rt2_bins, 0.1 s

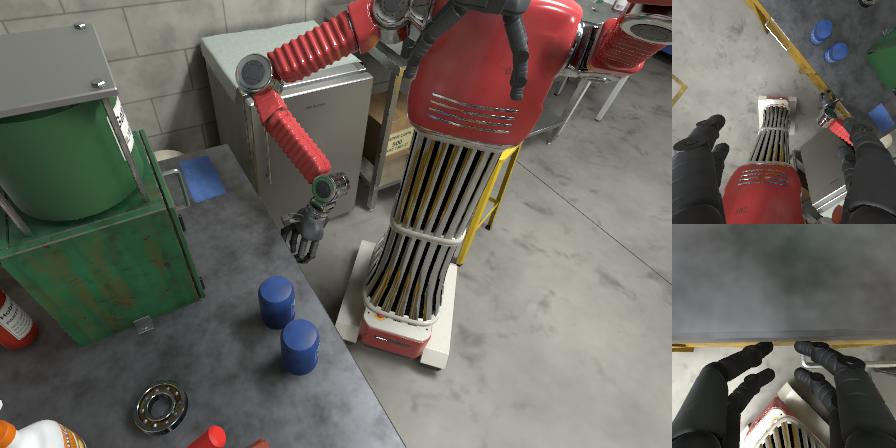R 417 -361 785, 32 -32 -89, -71 -71 1, 23, tips 19 -19 146, 18 20 147, -18 20 147, -18 -19 147. L 465 -76 1390, 0 0 -100, 0 -100 0, 126, tips 18 74 147, 18 -74 147, -18 -74 147, -18 74 147. Camera 1027 -123 1654, -65 -13 -75, -27 96 7

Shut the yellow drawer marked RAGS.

0 128 128 128 128 128 128 208 128 128 128 128 127 128 128 128 128 128 128 128 128 128 128 128 128 128 0 128 128 128 128 128 128 128 128 128 128 128 128
